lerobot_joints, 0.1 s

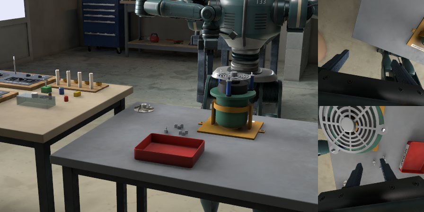R joints 98 33 -95 104 -84 87 -31, 438 -103 238, 0 0 -100, 98 20 0, 46. L joints 18 110 -7 128 112 -87 33, 299 373 310, 0 0 -100, 0 -100 0, 110. Torso joints 426. Base. Camera 2080 114 599, -93 -23 -29, -24 97 0
{"right_j1.pos": 98.1, "right_j2.pos": 32.6, "right_j3.pos": -95.5, "right_j4.pos": 103.7, "right_j5.pos": -83.7, "right_j6.pos": 87.5, "right_j7.pos": -30.8, "right_grip.pos": 42, "left_j1.pos": 17.9, "left_j2.pos": 110.1, "left_j3.pos": -7.5, "left_j4.pos": 128.2, "left_j5.pos": 111.9, "left_j6.pos": -86.8, "left_j7.pos": 33.2, "left_grip.pos": 100, "t1.pos": 426.4, "forward.pos": 0.0, "left.pos": 0.0, "turn_left.pos": 0.0}

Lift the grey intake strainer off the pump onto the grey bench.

{"right_j1.pos": 99.8, "right_j2.pos": 26.4, "right_j3.pos": -93.2, "right_j4.pos": 103.6, "right_j5.pos": -81.1, "right_j6.pos": 89.1, "right_j7.pos": -24.5, "right_grip.pos": 42, "left_j1.pos": 17.9, "left_j2.pos": 110.1, "left_j3.pos": -7.6, "left_j4.pos": 128.2, "left_j5.pos": 111.9, "left_j6.pos": -86.8, "left_j7.pos": 33.2, "left_grip.pos": 100, "t1.pos": 426.4, "forward.pos": 0.1, "left.pos": 0.0, "turn_left.pos": 0.0}
